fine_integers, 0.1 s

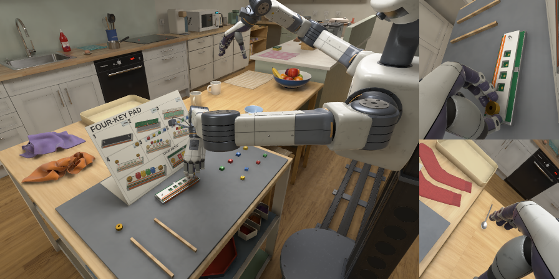R 616 -108 401, 0 0 -100, 100 0 0, 96, tips 15 -12 123, 21 106 124, 4 106 125, -13 107 122, -28 104 102. L 561 290 45, 0 0 -100, 42 -91 0, 18, tips 15 -30 124, 24 -64 125, 6 -63 125, -10 -40 66, -21 -39 59. Base. Camera 99 828 633, 49 -70 -53, -83 -56 -3
61629,-10832,40096,-22218,-22205,9,9600,1495,-1202,12307,2111,10564,12424,395,10633,12532,-1255,10668,12163,-2815,10436,10223,56117,29033,4549,-30672,-6709,49,1820,1535,-3020,12411,2373,-6375,12495,586,-6305,12528,-970,-4031,6595,-2138,-3942,5914,0,0,0

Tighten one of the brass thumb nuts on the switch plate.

61552,-10786,40158,-22214,-22214,-1,9600,1492,-1200,12307,2113,10562,12425,393,10631,12533,-1256,10666,12164,-2816,10434,10224,56008,29010,4606,-31277,-2810,21,1426,1584,-3767,12164,2322,-6182,12395,586,-5976,12331,-971,-4035,6512,-2118,-3947,5870,6,-2,-1
